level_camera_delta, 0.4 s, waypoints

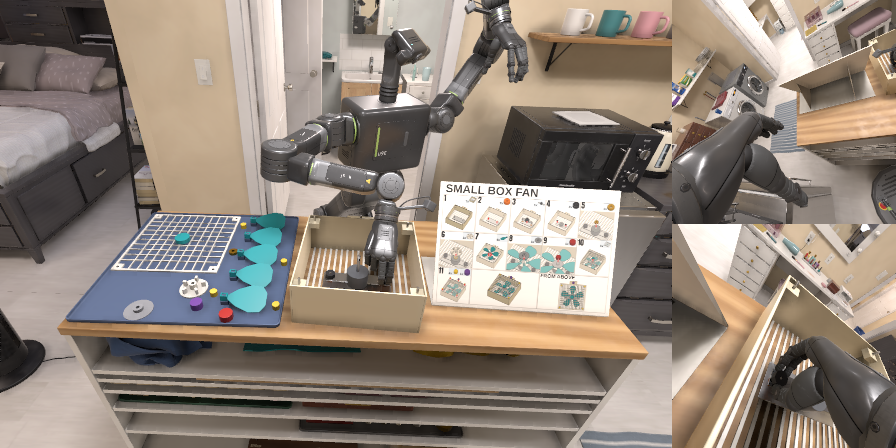R 142 603 692, 0 100 -1, -19 -1 -98, 18, tips 16 30 124, 25 64 125, 7 64 125, -10 42 57, -21 42 52. L 500 198 1159, 0 100 0, -39 0 92, 96, tips 15 12 123, 21 -106 124, 4 -106 125, -13 -107 122, -28 -104 102. Base. Camera 640, 2 55 84, 100 -3 0

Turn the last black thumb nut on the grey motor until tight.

R500500501500500501505t500498500i500502500m500502500r500500500l500500500 L500500500 B500500500
